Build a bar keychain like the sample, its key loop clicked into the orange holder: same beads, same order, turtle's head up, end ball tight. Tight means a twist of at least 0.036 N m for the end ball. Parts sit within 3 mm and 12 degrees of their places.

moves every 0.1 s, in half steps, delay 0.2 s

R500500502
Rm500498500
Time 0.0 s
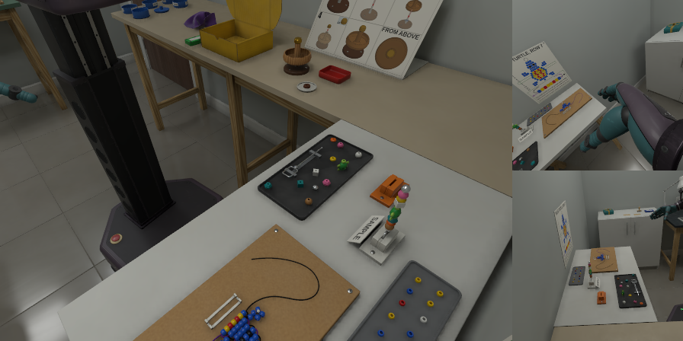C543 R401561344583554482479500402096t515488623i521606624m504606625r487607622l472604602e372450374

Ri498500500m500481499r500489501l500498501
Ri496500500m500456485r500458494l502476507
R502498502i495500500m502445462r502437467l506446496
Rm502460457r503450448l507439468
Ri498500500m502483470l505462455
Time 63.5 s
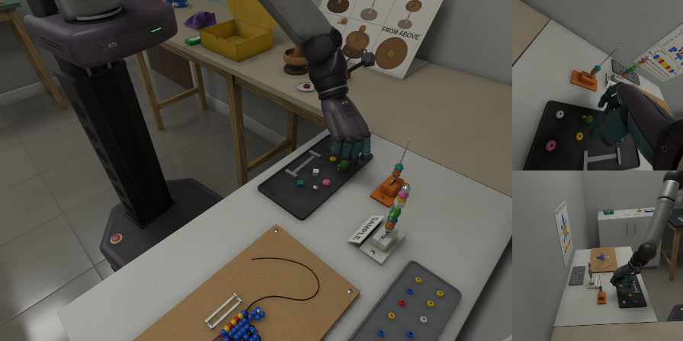C543 R544612373500600500542500409012t517528607i517567608m506543574r490540566l479539559e470494394

hold
R498500502
hold
hold
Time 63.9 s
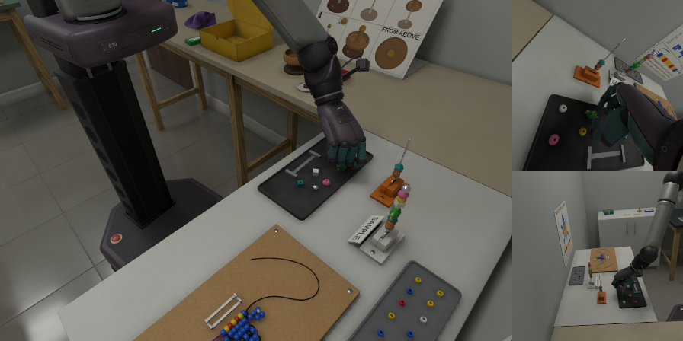C543 R543615374500600500543500410012t517528607i517567608m506543574r490540566l479539559e471496395

hold
R498510500
R498520498
R498526500500498500500
R498526500
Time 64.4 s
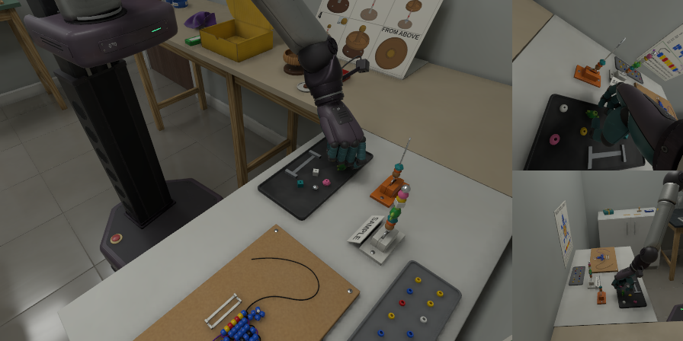C543 R543616374500600500543500410012t517528607i517567608m506543574r490540566l479539559e472497395

R498520500
R498516500
hold
R498504500
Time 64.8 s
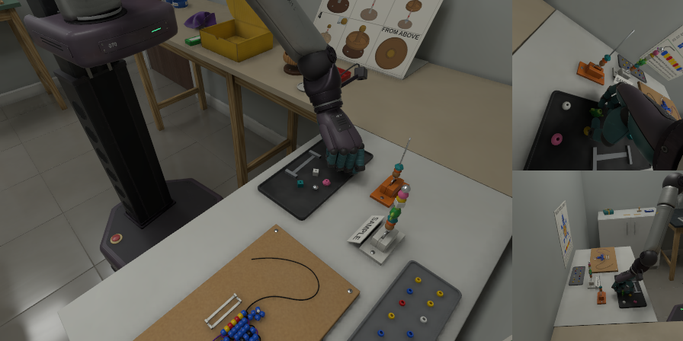C543 R543620374500600500544500410012t517528607i517567608m506543574r490540566l479539559e473499395

hold
hold
hold
Rt500505500i500495500
hold
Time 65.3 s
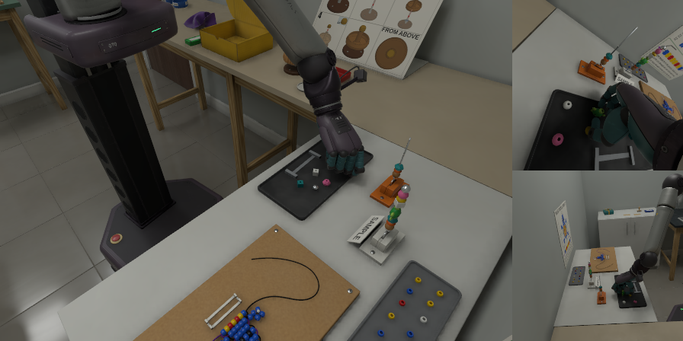C543 R543621374500600500544500410012t517528607i517567608m506543574r490540566l479539559e473500395

Ri501495500
Ri501495500
Ri501495500
Ri499500500
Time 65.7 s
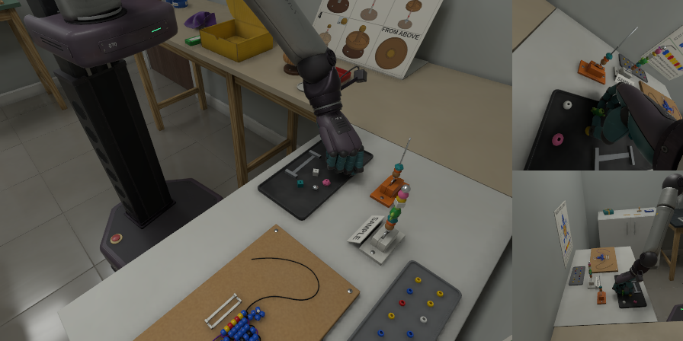C543 R543621374500600500544500410005t517533607i518562608m506543574r490540566l479539559e473500395

Rt501500499i500499499r500500499
Rt501503498i500497498m500500497r500500497l500500498
R498496500t501503497i501495497l501500497
R498488500t500504498i501494498m500500497r500500497
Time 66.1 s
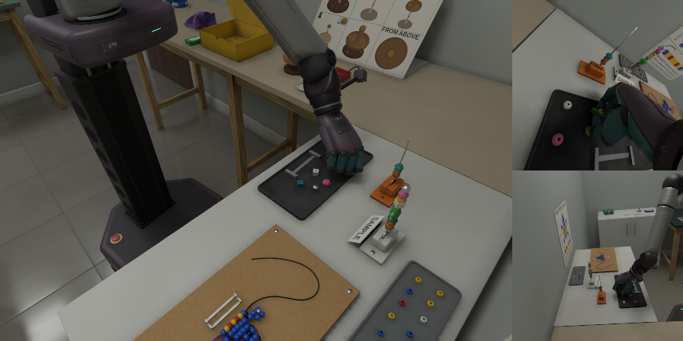C543 R543621374500600500544500410004t518532606i518559608m506543573r490540565l478539559e473500395

R498474498t500505498m500500497r500500497l501501497
R503450496500498500500t500504499m500500497r500500497e481470491
R507426491500494500500m500500497r500500497l500500498
R519402482500484500500m500500497r500501497l500500498
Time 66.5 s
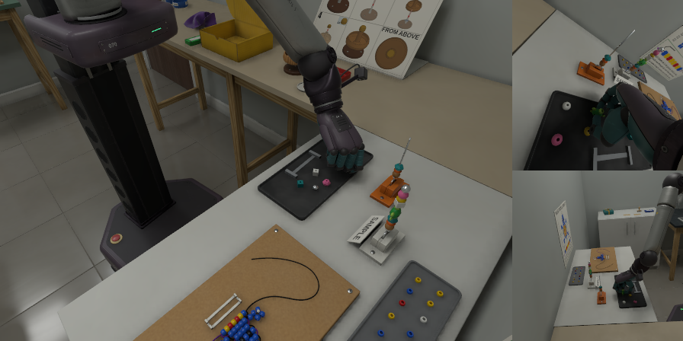C543 R543618373500600500544500410002t518533606i518558608m506544569r490540561l479540555e472498395

R530388472500476500500
R539378467500472500500m500500497r500501498l500501498
R544376462500470500500e452460469
R551382457502468500500
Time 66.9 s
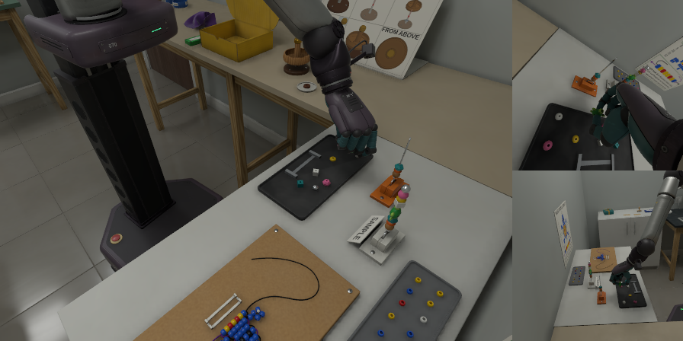C543 R548602370500600500553500415002t518533606i518558608m506544566r490541558l479540553e466489393

R558396450502466498500m500501498r500501499l500501499
R564422444500468498500
R567452443500470498500
R555476451500478500500r499501499l500500499
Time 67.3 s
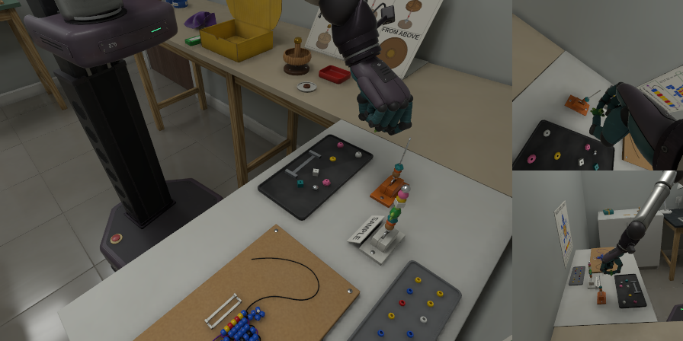C543 R556585363500600500566500425003t518533606i518558608m506544563r490542557l478542552e460487387

R542490463500484500500
R521496477
hold
hold
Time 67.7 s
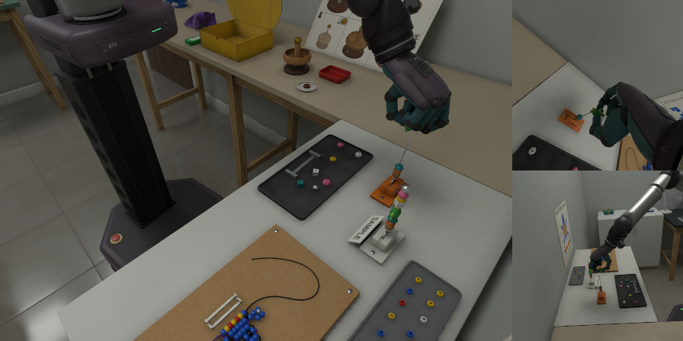C543 R564583357499600500574501432003t518533606i518558608m506545563r490542556l478542551e461493384

hold
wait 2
R498502500500506498500
R498508500500510498500
R498512500500512498500
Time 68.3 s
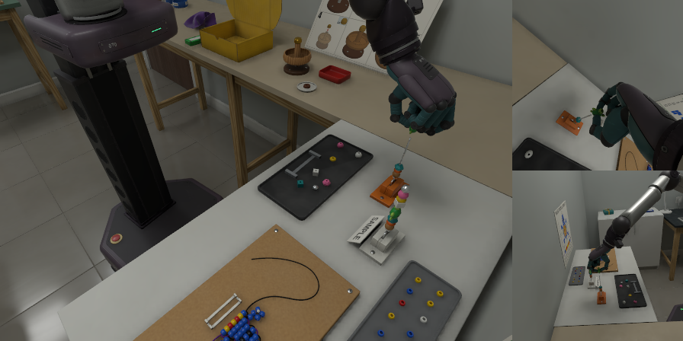C543 R565583355500600500574500433003t518533606i518558608m506545563r490542556l478542551e462495383

R498512500
R498512502
R498512502
R498514502
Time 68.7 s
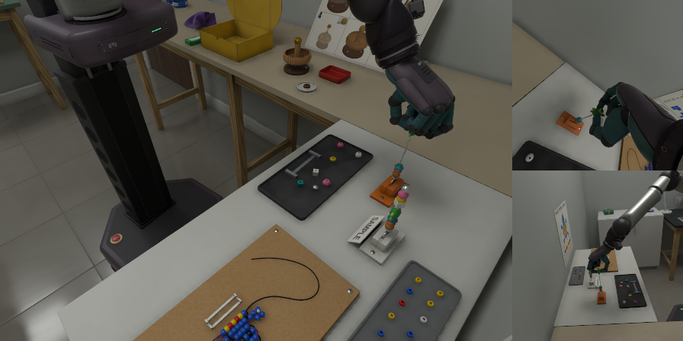C543 R565584355500600500571500429003t518533606i518558608m506545563r490542556l478542551e463495384

R498514500
hold
hold
Ri501494497r500501500
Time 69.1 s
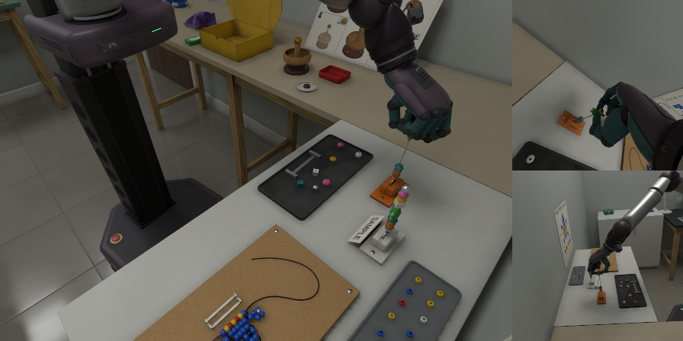C543 R565587356500600500570500429003t518533606i518558608m506545563r490542556l478542551e464497385

hold
hold
R496510501e505514495
R496524501e507520495
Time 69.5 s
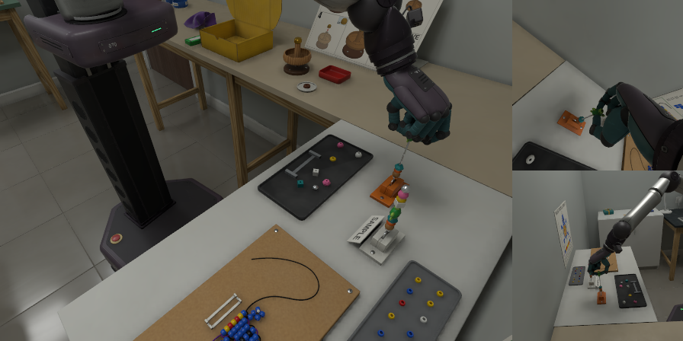C543 R565588355500600500570500429003t518533606i518558608m506545563r490543556l478542551e464497385

R496540499e513530496
R498550500e514532500
R498556500e516538500
R498556500e516536502
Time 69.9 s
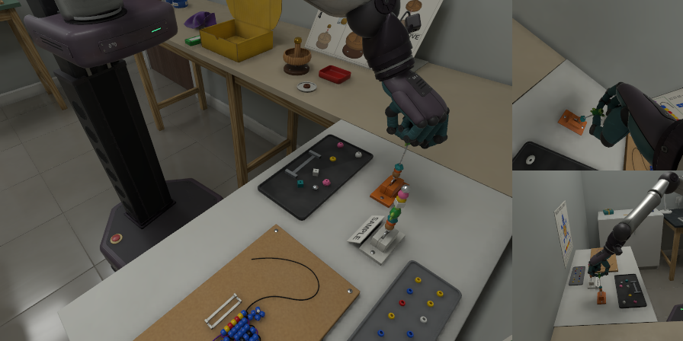C543 R565590356500600500570500429003t518533606i518558608m506545563r490543556l478542551e464499384

R496548499e516532502
R496536499e510524501
Re506518499
R498510502t499503499i501495497
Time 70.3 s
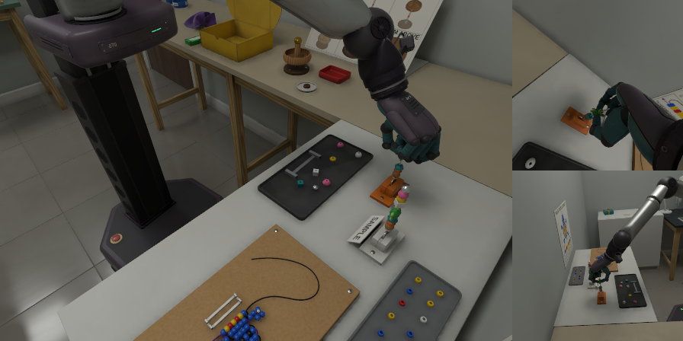C543 R565599355500600500570500429003t518533606i518558608m506545563r490543556l478542551e466504384

Rt499501499i501497498m500500501l501500501
Rm500500502r500499502l501499502
Rt500501499m500500503r500499503l501499503
Ri500497499m500500503
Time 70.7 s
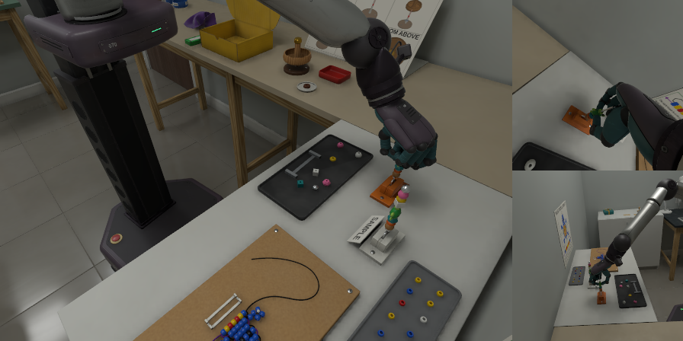C543 R565602356500600500570500429003t517533607i518558608m506545563r490543556l478542551e467505384

Ri500498499
Ri500499500m500500499r500500499l500500499
Rt500499500i500501500m500500498
Rt500496501i500503499
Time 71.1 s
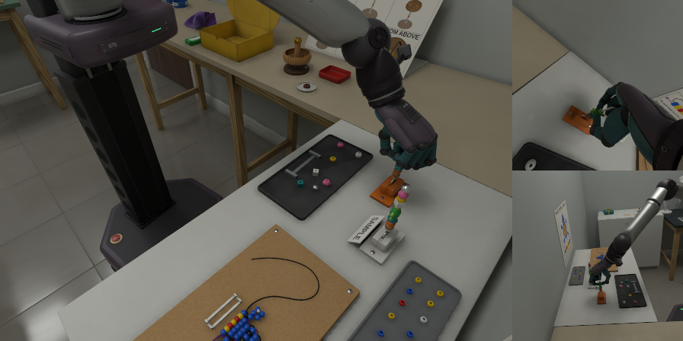C543 R565602356500600500570500429003t517533606i518559608m506544566r490542559l479541554e467506384

Rt500495501i500504499
Rt500496500
Rt500499499i499503500m500499504r500500502l500500502
Rm500500506l500500503
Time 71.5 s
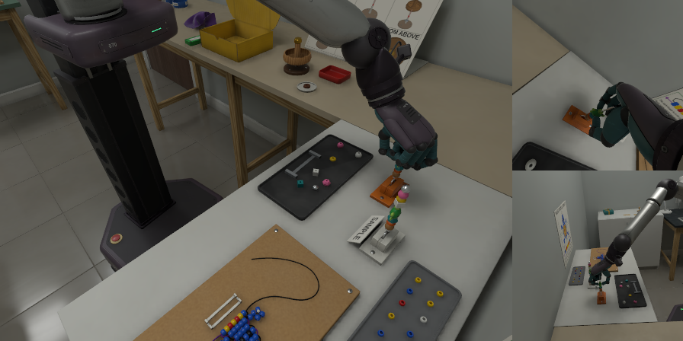C543 R565602356500600500570500429009t517529607i518562607m506544565r490542558l478541553e467506384

Rm500499507r500497504l500499503
Ri500501501m500500505r500498504l500500502
R496498497m500500503l500500502
R491496493m500500502r500500502
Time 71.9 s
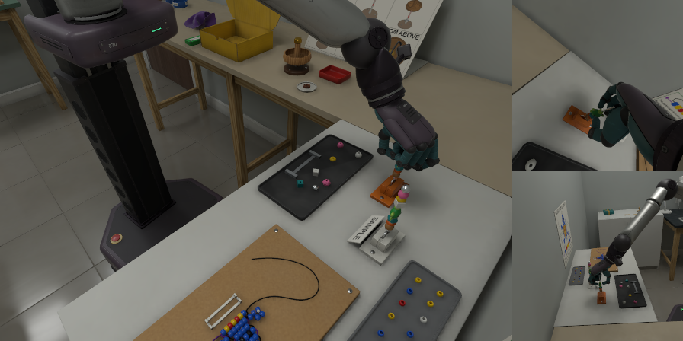C543 R565602356500600500570500429010t517529606i518565607m506544570r490541561l478540555e467506384

R483496490500502500500r500500502l501500502
R468494485500508500500r500500502
R452492485500518500500
R442494496500530500500l500499501
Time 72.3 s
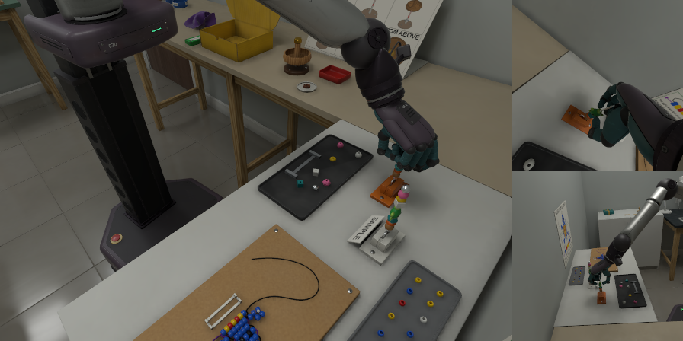C543 R564602355500600500570500429010t517529606i518565608m506543574r490540565l478540558e466504384

R438496511500540502500r500500501
R440496524500546502500e506460529
R441496530500548502500l501500501
R441496530498550500500
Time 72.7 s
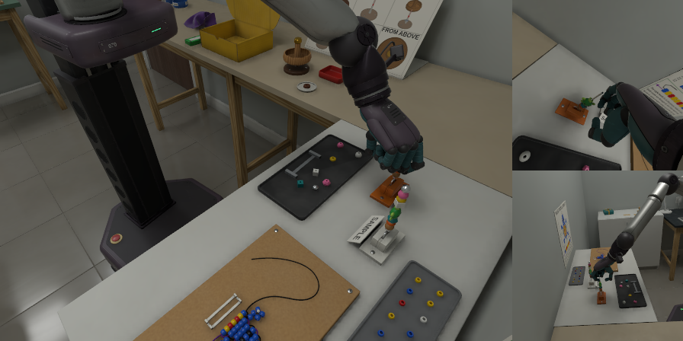C543 R557601354500600500560500420010t517529606i518565608m506543574r490540566l478539559e465499385

R441498530498550500500
R441496530498550500500
R441498530500550500500
R441496530500550502500
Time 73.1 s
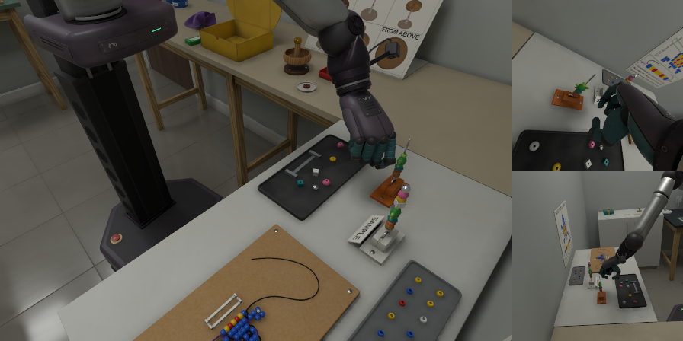C543 R548601359500600500537500407010t517529606i518565608m506543574r490540566l479539560e467493391

R441498532500550502500e506490517
R441502532500550502500
R441508532500550500500
R443526530500548500500
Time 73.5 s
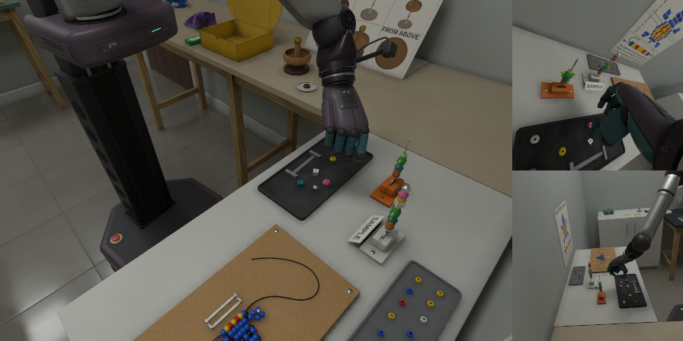C543 R539601364500600500511500401010t517529606i518565608m506543574r490540566l479539560e468489395

R445544531500546500500
R458562522502536502500
R472568512500524502500
R485560506
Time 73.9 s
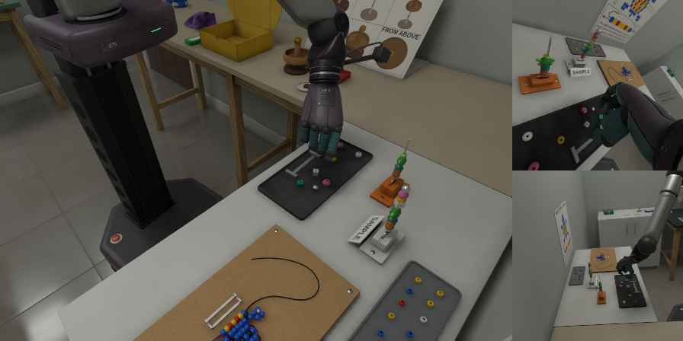C543 R530606369500600500482500402010t517529606i518565608m506543574r490540566l479539560e471491397

R492546503500504500500
R494526501
hold
R498504500
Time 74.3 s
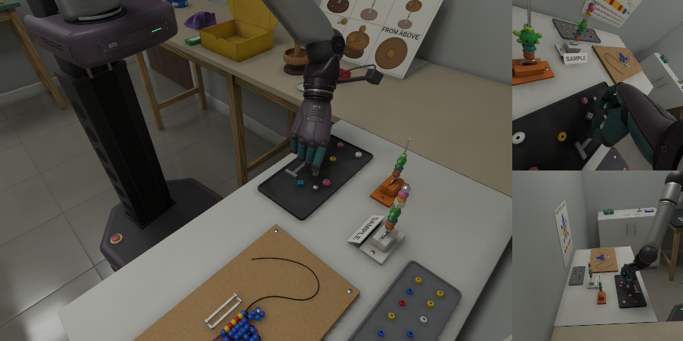C543 R528614371500600500474500403010t517529606i518565608m506543574r490540566l479539560e473496398

hold
hold
hold
hold
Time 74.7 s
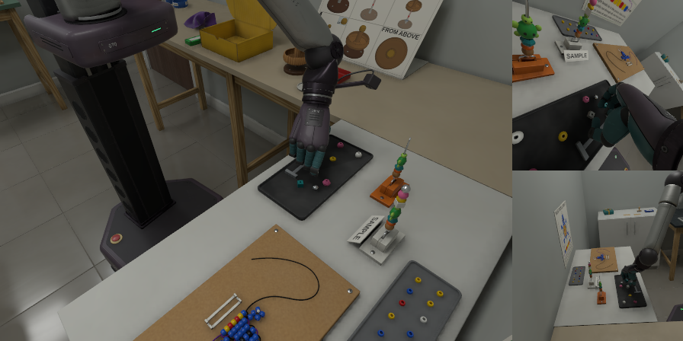C543 R527616371500600500474500403010t517529606i518565608m506543574r490540566l479539560e474497398

hold
R498508500e501512494
R500518500e503520492
R498526500
R498528500
R498522500
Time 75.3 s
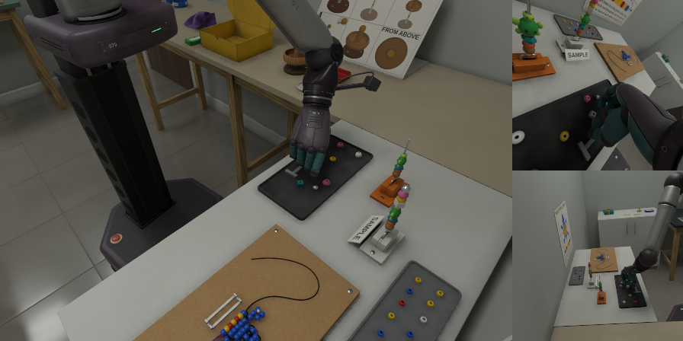C543 R528618371500600500475500403010t517529606i518565608m506543574r490540566l479539560e474499397

R498516500
hold
hold
hold
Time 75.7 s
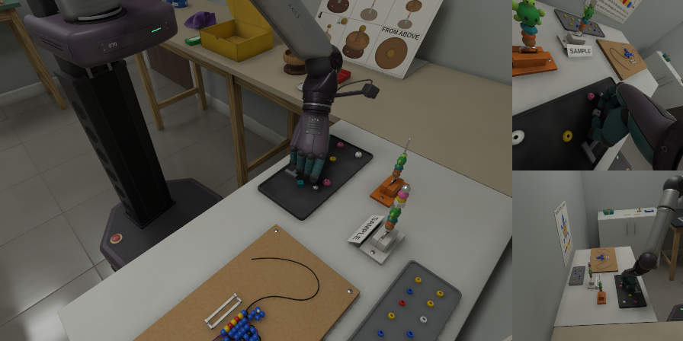C543 R528621371500600500474500403010t517529606i518565608m506543574r490540566l479539560e475502397

hold
Rt500505500i500495500
hold
Ri501494499
Ri501494499
Ri501495500
